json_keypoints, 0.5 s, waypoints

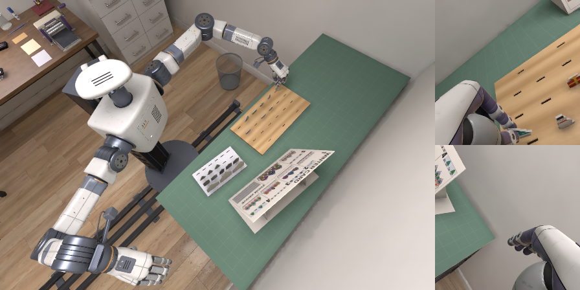R 402 -478 1164, 0 0 -100, 100 0 0, 96, tips 15 -12 123, 21 106 124, 4 106 125, -13 107 122, -28 104 102. L 623 484 879, 9 -3 -100, -93 35 -10, 0, tips 14 -39 125, 17 -51 125, 7 -43 67, -10 -40 59, -21 -40 54. Base. Camera 629 -346 1877, -19 35 -92, 94 32 -8
{"right": {"points": [401.8, -478.1, 1284.3, 343.8, -478.2, 1164.3, 459.8, -478.1, 1164.3], "thumb": [14.9, -11.9, 123.1], "index": [21.1, 105.6, 124.2], "middle": [3.9, 106.2, 125.3], "ring": [-12.6, 106.7, 121.6], "little": [-28.1, 104.4, 102.2]}, "left": {"points": [611.6, 488.4, 998.8, 613.4, 487.7, 878.4, 632.1, 480.8, 880.4], "thumb": [14.5, -38.5, 125.4], "index": [17.3, -51.1, 125.5], "middle": [6.5, -43.5, 67.2], "ring": [-9.8, -40.5, 59.5], "little": [-21.1, -39.8, 54.1]}, "base": [0.0, 0.0, 0.000]}

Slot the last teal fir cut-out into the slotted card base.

{"right": {"points": [401.6, -478.2, 1284.3, 343.6, -478.3, 1164.3, 459.6, -478.2, 1164.3]}, "left": {"points": [602.3, 469.6, 1038.4, 603.6, 469.1, 918.0, 622.3, 462.1, 919.9], "thumb": [15.9, -50.5, 121.8], "index": [18.0, -45.3, 123.5], "middle": [6.5, -44.5, 63.3], "ring": [-9.8, -41.5, 57.0], "little": [-21.3, -40.9, 51.8]}, "base": [-0.1, -0.1, 0.000]}
